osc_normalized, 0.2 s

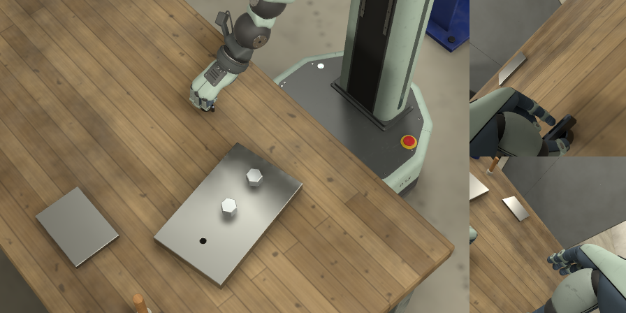R 456 -93 303, 0 0 -100, 100 0 0, 81, tips 13 -10 103, 18 89 104, 3 90 105, -11 90 102. L 530 50 36, 1 -14 -99, -100 0 -1, 12, tips 13 -21 104, 12 -56 106, 6 -36 62, -8 -34 55. Camera 1050 820 1353, -31 -41 -86, -76 65 -3

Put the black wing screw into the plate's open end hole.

[0.000, 0.000, 0.000, 0.000, 0.000, 0.000, -1.00, 0.000, 0.000, 0.000, 0.000, 0.000, 0.000, 0.000, 0.000, 0.000, 0.000, 0.000, 0.000, 0.000, 0.000, 0.000, 0.000, 0.000, 0.000, 0.87, 0.001, -0.030, 0.000, 0.007, 0.044, 0.000, 0.000, 0.000, 0.000, 0.000, 0.000, 0.000]
